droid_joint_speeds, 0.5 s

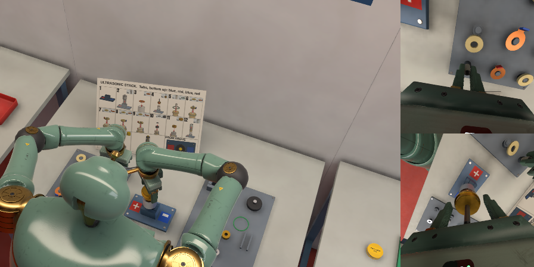R joints 99 12 -107 102 115 -87 159, 404 -3 161, 0 0 -100, 69 72 -1, 72. L joints 77 30 -98 79 100 -83 77, 515 178 37, 0 0 -100, 0 100 0, 14. Torso joints 337. Base. Camera -391 -360 1641, 59 15 -79, 33 -94 7

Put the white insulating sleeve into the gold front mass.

[-0.14, 0.03, 0.14, -0.01, -0.04, -0.19, -1.22, 0.39, 0.00, 0.00, 0.00, 0.00, 0.00, 0.00, 0.00, 0.91, 0.000, 0.000, 0.000, 0.000]
